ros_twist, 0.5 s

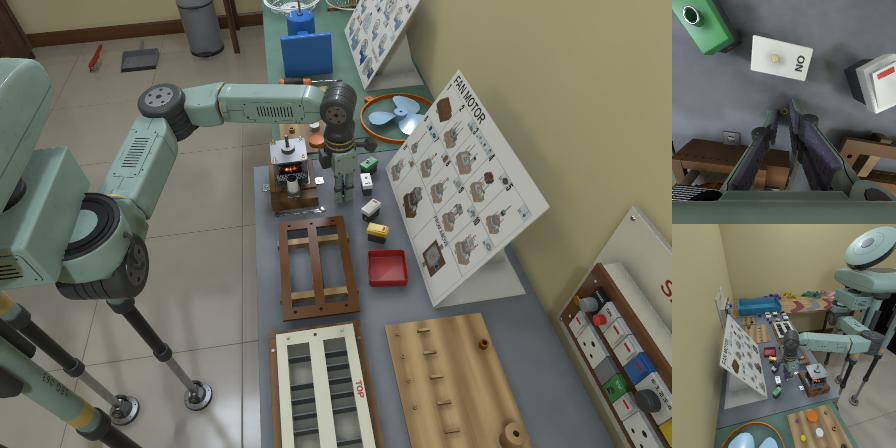R 661 279 18, 0 0 -100, 17 -98 0, 14. Base. Camera 571 -477 770, 6 66 -75, 99 -14 -4

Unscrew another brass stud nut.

twist: {linear: {x: -0.013, y: 0.005, z: 0.107}, angular: {x: 0.00, y: 0.00, z: -0.03}}
gripper: {position: 0.014}
cmd_vel: {linear: {x: 0.000, y: 0.000}, angular: {z: 0.000}}
